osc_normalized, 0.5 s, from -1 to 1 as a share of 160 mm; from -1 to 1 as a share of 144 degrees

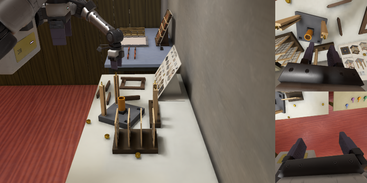R 319 -227 642, 0 0 -100, 9 -100 0, 94. L 414 394 303, 0 0 -100, 42 91 0, 39. Base. Camera 576 -1031 854, -3 89 -45, 100 2 -2

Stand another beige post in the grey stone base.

[0.000, 0.000, 0.000, 0.000, 0.000, 0.000, -1.00, 0.464, -0.615, -0.095, 0.000, -0.002, 0.076, 0.17, 0.000, 0.000, 0.000]
